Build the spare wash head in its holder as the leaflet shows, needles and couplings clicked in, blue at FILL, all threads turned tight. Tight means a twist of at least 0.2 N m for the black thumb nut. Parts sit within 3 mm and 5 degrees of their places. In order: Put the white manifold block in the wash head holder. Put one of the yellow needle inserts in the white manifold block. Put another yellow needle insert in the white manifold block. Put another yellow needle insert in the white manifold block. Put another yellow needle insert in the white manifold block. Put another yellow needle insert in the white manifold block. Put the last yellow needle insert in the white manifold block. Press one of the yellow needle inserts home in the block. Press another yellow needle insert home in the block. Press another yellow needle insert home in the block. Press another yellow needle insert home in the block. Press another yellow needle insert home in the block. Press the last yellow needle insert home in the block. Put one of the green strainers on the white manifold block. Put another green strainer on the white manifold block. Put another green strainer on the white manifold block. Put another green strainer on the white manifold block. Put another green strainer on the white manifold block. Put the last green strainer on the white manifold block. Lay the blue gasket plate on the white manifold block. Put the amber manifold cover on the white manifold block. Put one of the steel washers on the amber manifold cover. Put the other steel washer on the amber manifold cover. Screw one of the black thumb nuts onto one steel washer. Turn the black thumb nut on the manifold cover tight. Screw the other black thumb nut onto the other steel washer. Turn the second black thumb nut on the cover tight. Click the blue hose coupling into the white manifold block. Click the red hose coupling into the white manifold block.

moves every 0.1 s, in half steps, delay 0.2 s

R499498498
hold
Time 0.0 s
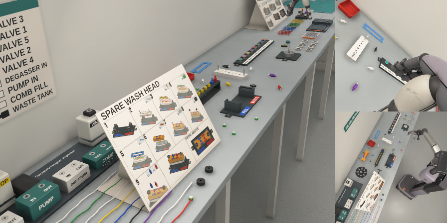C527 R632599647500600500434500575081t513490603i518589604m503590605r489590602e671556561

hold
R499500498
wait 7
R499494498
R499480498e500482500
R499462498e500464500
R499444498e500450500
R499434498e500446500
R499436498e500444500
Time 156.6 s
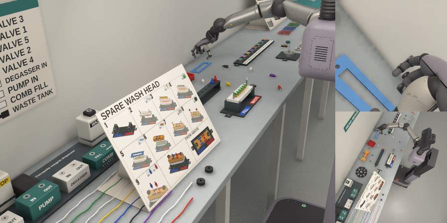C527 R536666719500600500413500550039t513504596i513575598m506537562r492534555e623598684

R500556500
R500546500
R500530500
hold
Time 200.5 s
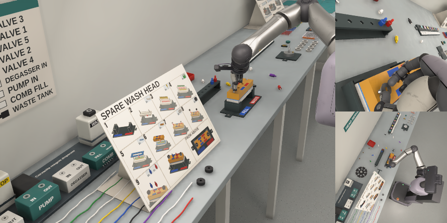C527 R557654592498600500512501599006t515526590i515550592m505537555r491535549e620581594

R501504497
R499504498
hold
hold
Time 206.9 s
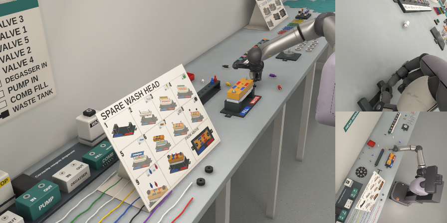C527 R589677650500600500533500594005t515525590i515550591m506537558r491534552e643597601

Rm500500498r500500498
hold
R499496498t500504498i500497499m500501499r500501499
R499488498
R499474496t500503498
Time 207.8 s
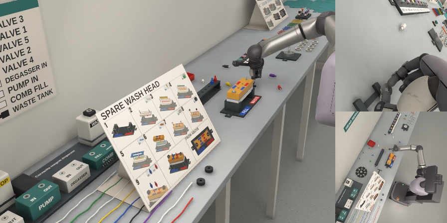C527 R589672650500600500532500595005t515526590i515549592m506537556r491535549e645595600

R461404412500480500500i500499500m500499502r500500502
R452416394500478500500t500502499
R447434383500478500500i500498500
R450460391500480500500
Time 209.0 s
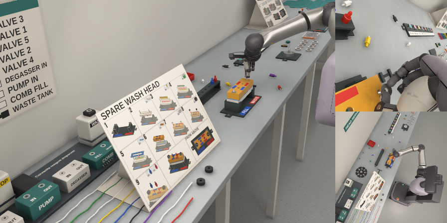C527 R575654621500600500512500599005t514525591i515549592m506536560r491534553e645588599

R502500499501500502500m500500501
R503502501i500499500r500500501
R503504501
R500504500
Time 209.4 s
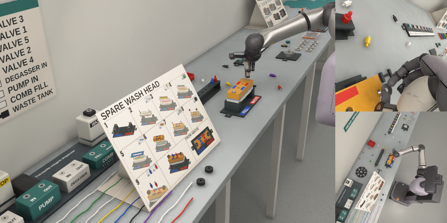C527 R575654621500600500511500599005t514525591i515549592m506536561r491534554e646588599

R499506498
R499506498
hold
R499504498
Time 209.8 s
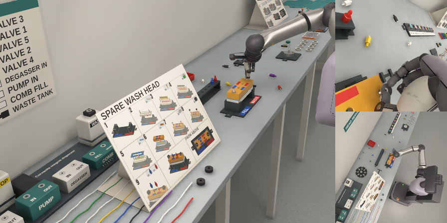C527 R575655622499600500511500599005t514525591i515549592m506536561r491534554e646588599

hold
hold
hold
hold
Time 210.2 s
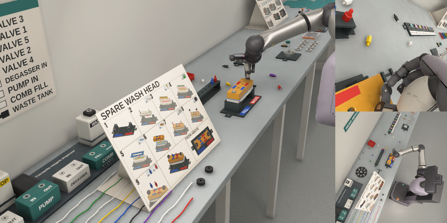C527 R575656622499600500512500599005t514525591i515549592m506536561r491534554e646588599

R501502497
R501506497
R501508497
R499508498t500501500
Rt500501500i500499500
Rt500499500i500501500
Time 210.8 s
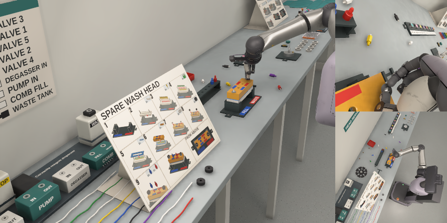C527 R576657622499600500512500599005t514525591i515549592m506536561r491534554e645589599

Rt500498500i500503500
Rt500496500i500504500
Rt500494500i499507499
Rt500497500m500500501
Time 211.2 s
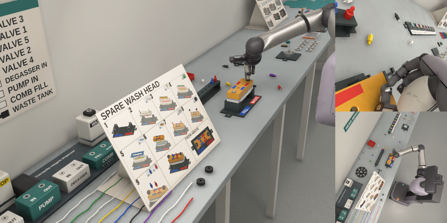C527 R576657622499600500512500599006t514525591i515550592m506536561r491534554e645589599

Rr500500501
Rt500501500
hold
hold
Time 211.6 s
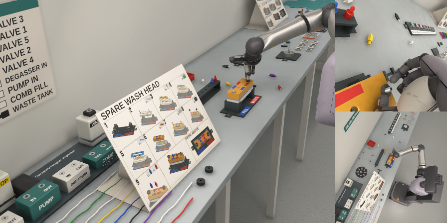C527 R576658622499600500512500599013t514521591i514557591m506536562r491534555e645589599

R499486498
R499474498
R501466497
R501466497
R501476497
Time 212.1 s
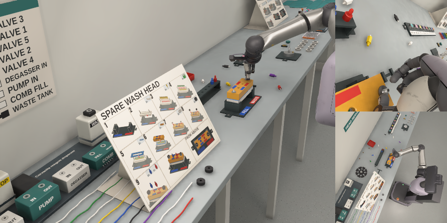C527 R575655622499600500511500599013t514521591i514557591m506536562r491534555e646588599

hold
R499494498
hold
hold
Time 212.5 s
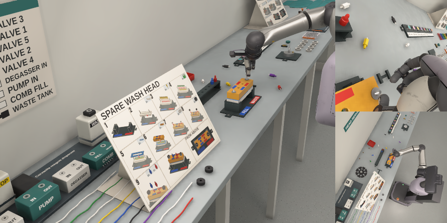C527 R576652622499600500511500599013t514521591i514557591m506536562r491534555e647587598

Rt500500501i500501502m500500501
Rt500495507i500507509m499501511
Rt500484513i501519514m498513530
Rt501473511i504527510m499532539
Rt499475506i505520504m500549531
Rt498483500i505510500m501538515
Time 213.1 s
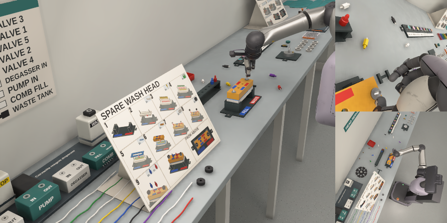C527 R576652622499600500512500599032t514512601i514571604m504540583r491534555e647587598

Rt498492499i503505499m501525502
Rm501511499
hold
Ri500501500
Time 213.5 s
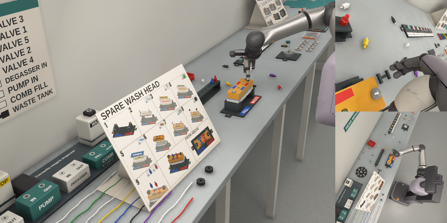C527 R576652622499600500511500599081t513490603i520588605m505586605r491534555e647587598

hold
R496490489501496502500t500508501i500488501m500491500
R490476474500488500500t500512501i500486501m500487500e506502500
R479466448500476500500t500513501i500488500m500487500
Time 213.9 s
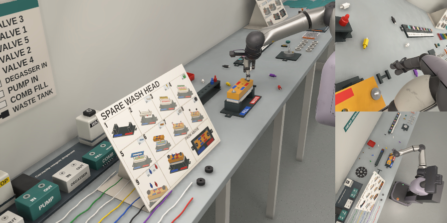C527 R575652621499600500511500599081t513491604i520586605m505588605r491534555e647587598

R468464420500464500500t500512500i500489500m500487500
R458468398500456500500t500512500i500489500m500488500
R452474384500450500500t500503500i500498500m500499500
R450480378500448500500t500508500i500497500m500497500r500500498
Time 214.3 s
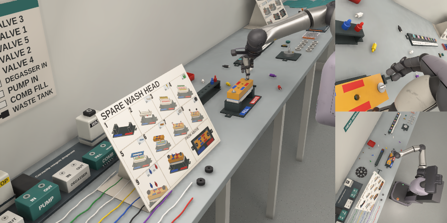C527 R572647613499600500498500600055t513505605i520571605m505573605r491534555e647587598

R449484376500448500500t500504500i500497500m500496500r501500500
R451488375500448500500i500496500m500495500r500500501
R451490375499448498500i500499500m500499500r500500501
R451494375497448499500t500506499i500497499m500498499r500500499e436474484
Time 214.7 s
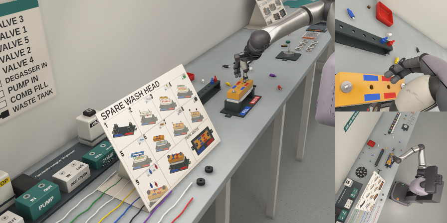C527 R563643592499600501466499594041t513513605i520566605m505566605r492534555e639580597

R448496374498448501500t500501500i500499500m500499500r500499500e433476483
R449498376498448501500t500505500i500497500m500496500r500500499e427478477
R450500374500448500500t500498500i500501500m500500501r500500501e423478474
R450500374500448500500t500498500i500501500
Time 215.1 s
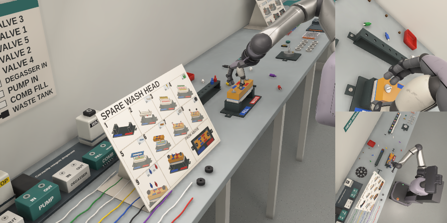C527 R554643572499600500440500580036t513515604i520564605m505565605r492533555e628575594

R450502374500448500500m500501500
R449504376500448500500
R449506376500448500500
R449506376498448501500
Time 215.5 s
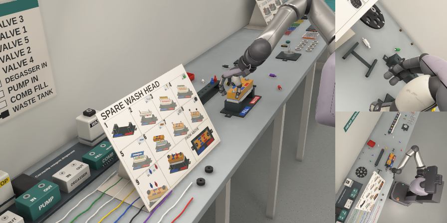C527 R546643552500600500419500559038t513514604i520565605m505565605r492534556e615572588

R451508375498448501500e421504454
R451510375498448501500e423508451
R451512375500448500500e421516447
R449514376500448500500
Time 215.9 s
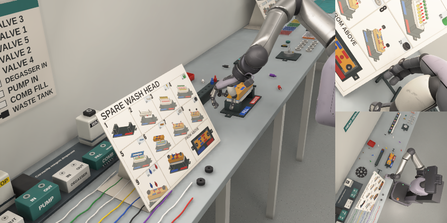C527 R537645532500600500406500533039t513514604i520565605m505565605r492534556e602572581

R451518375500448500500
R451520375498448501500
R451522375498448501500
R452528377498448501500
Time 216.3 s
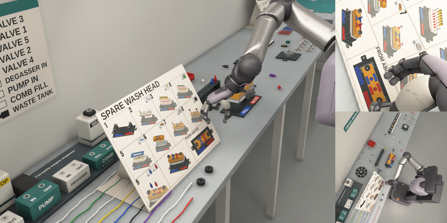C527 R529647512500600500400500505039t513514604i520565605m505565605r492534556e589574571

R452534379501448502500e438544430
R452542384501448502500
R456552388501450502500
R463560407498456501500
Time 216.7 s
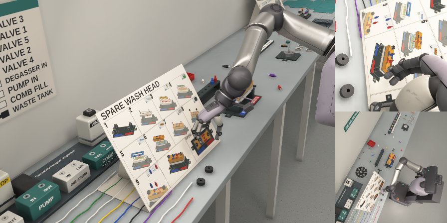C527 R522652495501600500402501479039t513514604i520565605m505565605r492534556e581578562

R474562433498464501500
R485552461498474501500
hold
R498514494
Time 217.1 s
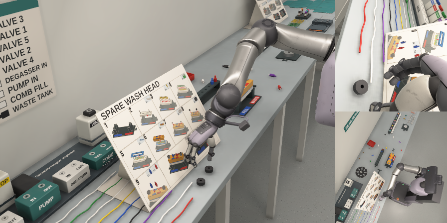C527 R515662480501600500411501455039t513514604i520565605m505565605r492534556e572589550

hold
hold
hold
hold
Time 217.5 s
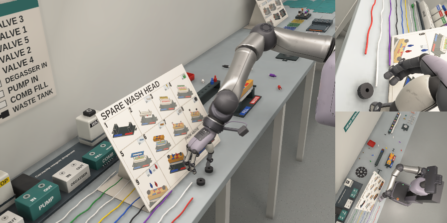C527 R515664479500600500412500452039t513514604i520565605m505565605r492534556e572591550

hold
hold
R503500501
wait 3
R501524491
R500546485
R500562483
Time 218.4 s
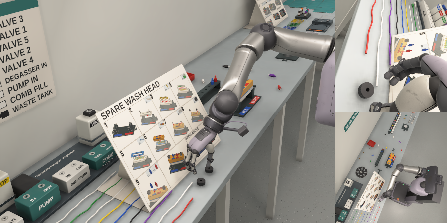C527 R515664479500600500412500452039t513514604i520565605m505565605r492534556e572591550

R499560487
R502542493
R501522497
hold
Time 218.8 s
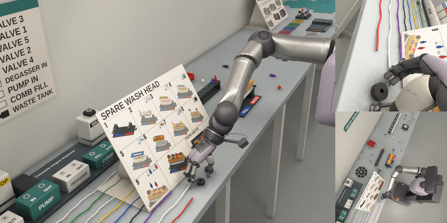C527 R515675477500600500412500452039t513514604i520565605m505565605r492534556e570597546

R502502499t500504500i500496500m500496500
Rt500512500i500488500m500488500
Rt500505500i500498500m500498500r500500499
Rt501512498i499495499m500496499r500500498
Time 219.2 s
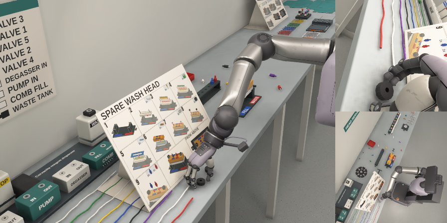C527 R515675477500600500412500452035t513515604i520563605m505563605r492534556e570598546

Rt502517495i499492498m500493497r500500497
Rt501517495m500491497
Rt501513496r500500498
Rt501510497i499493498m500495498r500500498
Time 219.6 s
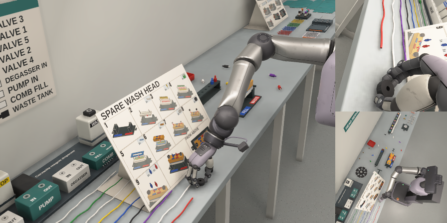C527 R515676477500600500412500452019t513526603i520557605m505557604r492534553e570598546

Rt501508498i499495498m500496499r500500498
Ri499495499r500500498
Rr500500498
Rr500500498
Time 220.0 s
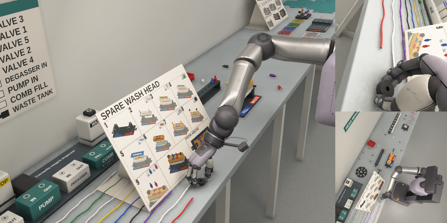C527 R515676477500600500412500452019t513525604i520557605m505557604r492534551e570598546

hold
R500490500r500501498
R500470500
R506446515500504500500e511466522
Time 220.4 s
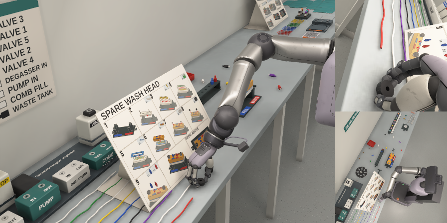C527 R515675477500600500412500452019t513525604i520557605m505557605r492534549e570597546

R515426539500510500500e519452544
R525418568500514500500r500501499e533440568
R534422592500518500500e546436583
R541432609500520500500t501509498e556442592
